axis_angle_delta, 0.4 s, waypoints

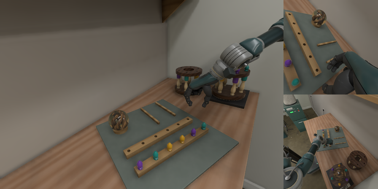R 437 -237 105, 0 0 -100, 98 18 0, 39, tips 15 20 125, 24 73 125, 6 74 125, -10 41 66, -21 39 60. Base. Camera 300 300 421, 57 -70 -44, -80 -60 -9

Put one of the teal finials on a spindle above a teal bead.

position: -4.8 5.5 -1.7; rotation: 0.11 0.20 0.97 2.2; gripper: 3.8; thumb: 0.0 0.0 0.0; index: 0.0 0.0 0.0; middle: 0.0 0.0 0.0; ring: 0.0 0.0 0.0; little: 0.0 0.0 0.0
base: 0.0 0.0 0.0
